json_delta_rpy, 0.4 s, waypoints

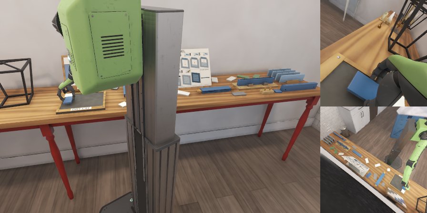R 88 -690 36, -1 6 -100, 93 -37 -3, 45, tips 14 16 124, 24 76 125, 6 77 125, -10 43 55. Base. Camera 218 541 628, -50 -71 -51, -83 56 2

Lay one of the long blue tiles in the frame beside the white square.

{"arm": {"position": {"x": -0.9, "y": -3.3, "z": -5.7}, "rotation": {"roll": -1.6, "pitch": -0.4, "yaw": -0.1}, "grip": 0.32, "thumb": {"thumb_x": 1.2, "thumb_y": 14.1, "thumb_z": -2.1}, "index": {"index_x": -1.1, "index_y": -7.2, "index_z": -0.9}, "middle": {"middle_x": 0.4, "middle_y": -7.0, "middle_z": -1.2}, "ring": {"ring_x": 0.0, "ring_y": 0.0, "ring_z": -0.1}}, "base": {"forward": -0.1, "left": 0.0, "turn_left": 0.0}}
